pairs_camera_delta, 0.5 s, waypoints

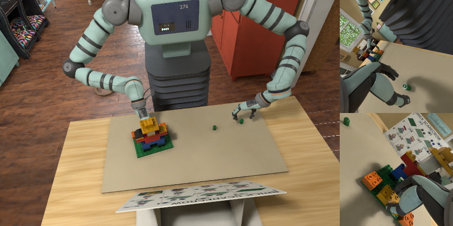R -95 74 985, 7 67 74, 32 69 -65, 26, tips 14 19 104, 18 57 105, 4 57 105. L 326 17 972, 7 66 74, 99 0 -10, 51, tips 12 -7 104, 17 -71 105, 3 -71 105. Base. Camera 1594, -8 -66 -75

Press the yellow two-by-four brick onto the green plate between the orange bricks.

R: position x=+1 y=+5 z=+6 grip=-15 thumb thumb_x=+1 thumb_y=+23 thumb_z=-7 index index_x=-1 index_y=-16 index_z=-5 middle middle_x=+0 middle_y=-9 middle_z=-3 | L: position x=+0 y=+0 z=+0 grip=+1 thumb thumb_x=+0 thumb_y=+0 thumb_z=+0 index index_x=+0 index_y=-1 index_z=+0 middle middle_x=+0 middle_y=+1 middle_z=+0 | base forward=+0 left=+0 turn_left=+0.0
